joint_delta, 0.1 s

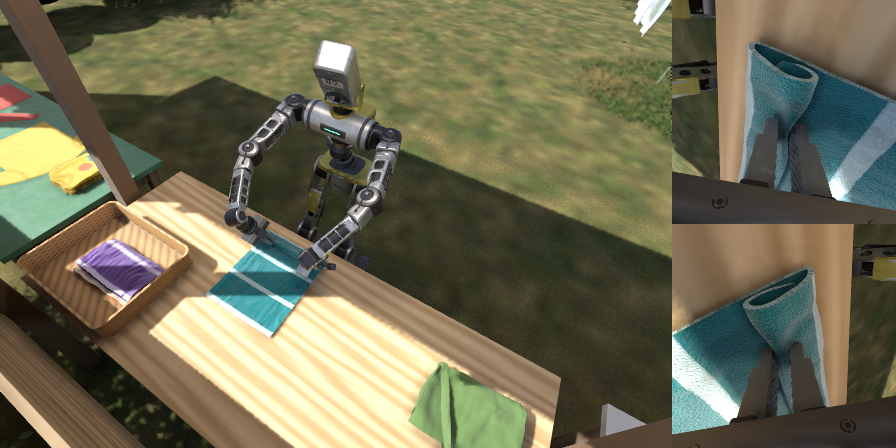R joints 76 8 -94 38 117 -88 -58, 500 -47 832, -42 35 -84, -89 3 46, 12. L joints 80 17 -107 38 126 -90 -70, 505 146 833, -44 -30 -85, 89 -2 -45, 12. Torso joints 404. Base. Camera 1137 570 1936, -59 -30 -75, -51 86 6

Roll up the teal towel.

R499492501482499496491505 L495485502470499492488505 B500500500
